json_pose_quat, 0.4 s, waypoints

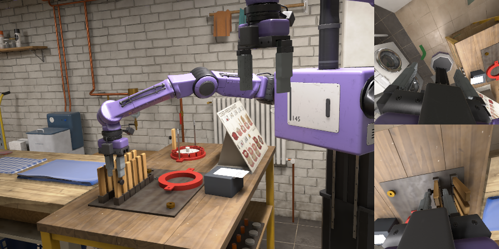R 663 -388 123, 0 0 -100, 60 -80 0, 32. L 536 211 436, 0 0 -100, 0 -100 0, 94. Base. Camera 1017 713 494, -50 -84 -19, -85 52 -6
{"right": {"position": [0.663, -0.388, 0.123], "rotation": [0.001, 0.949, 0.314, 0.000], "gripper": 0.032}, "left": {"position": [0.536, 0.211, 0.436], "rotation": [0.000, 1.000, 0.000, 0.000], "gripper": 0.094}, "base": [0.000, 0.000, 0.000]}

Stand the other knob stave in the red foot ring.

{"right": {"position": [0.663, -0.388, 0.125], "gripper": 0.000}, "left": {"position": [0.536, 0.210, 0.436]}}
